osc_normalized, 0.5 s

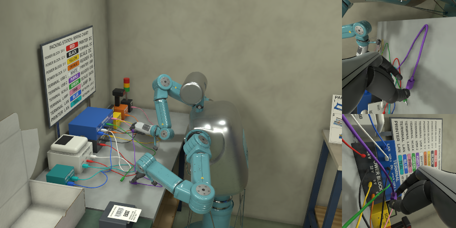R 522 -84 95, 67 -56 -49, 71 28 64, 5, tips 15 33 124, 16 60 126, 7 45 65. L 396 295 37, 57 -9 -81, 16 99 0, 14, tips 15 -26 124, 15 -68 125, 6 -43 74. Base. Camera -2 1637 974, 16 -90 -40, -98 -19 4

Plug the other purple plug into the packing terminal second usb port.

[0.000, 0.000, 0.000, 0.000, 0.000, 0.000, 1.00, 0.000, 0.000, 0.000, 0.000, 0.000, 0.000, 0.000, 0.000, 0.000, -0.015, -0.143, -0.047, 0.010, 0.069, -0.172, 0.87, 0.002, -0.004, 0.000, 0.001, 0.013, 0.001, 0.000, 0.000, 0.000, 0.000, 0.000, 0.000]
